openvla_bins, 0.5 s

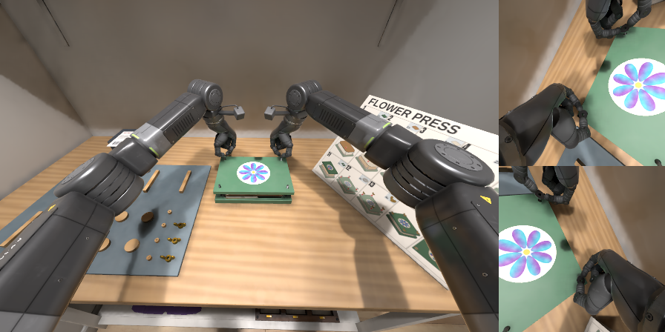R 117 -31 595, 17 91 37, -46 -26 85, 5, tips 17 32 107, 19 59 108, 6 45 65, -10 42 58, -22 41 52. L -90 -33 598, -18 91 38, -47 25 -84, 6, tips 17 -31 107, 18 -60 108, 6 -45 64, -11 -42 58, -22 -41 52. Base. Head 0 30. Camera 434, 0 -76 -65

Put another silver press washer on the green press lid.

129 131 129 128 128 128 0 128 128 128 128 128 128 128 128 128 128 128 128 128 128 128 127 131 129 128 128 128 6 128 128 128 128 128 128 128 128 128 128 128 128 128 128 128 128 128 128 128 128
